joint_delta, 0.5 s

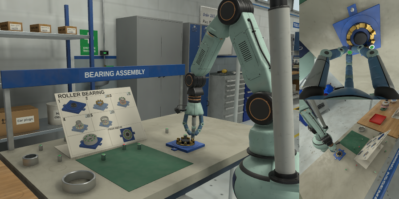R joints 26 12 131 7 31 38, 306 -155 956, 0 1 -100, 34 -94 -1, 12, tips 0 -13 146, 13 8 146, -12 7 146. Torso joints 294. Base. Camera -72 1038 1327, 45 -88 -17, -89 -46 1

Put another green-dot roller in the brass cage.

R497513502495484507488t500509495i488491493m511494494 B500500500
